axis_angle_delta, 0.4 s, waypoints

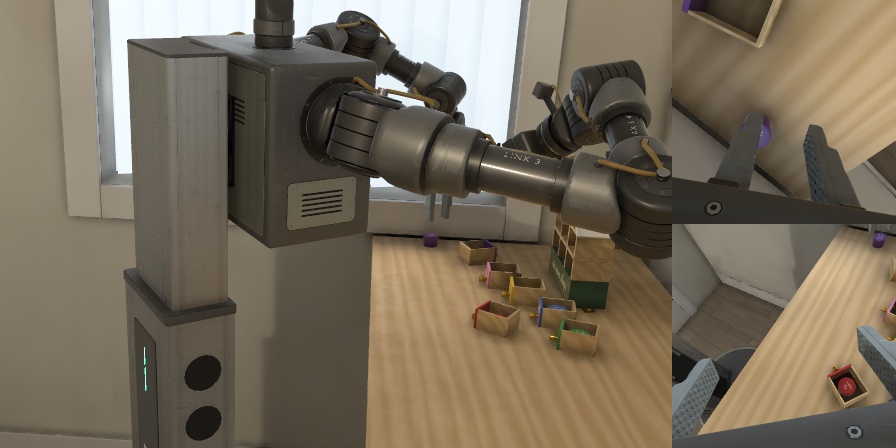R 392 -177 329, -10 78 -62, 99 12 -1, 110. L 608 251 96, 0 0 -100, -100 0 0, 34. Base. Camera -557 -1207 693, 49 81 -32, 86 -51 4

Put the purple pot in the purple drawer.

right position: 0.0 0.1 0.0
left position: 2.2 4.4 -2.8; rotation: 0.01 0.00 -1.00 6.0
base: 0.0 0.0 0.0
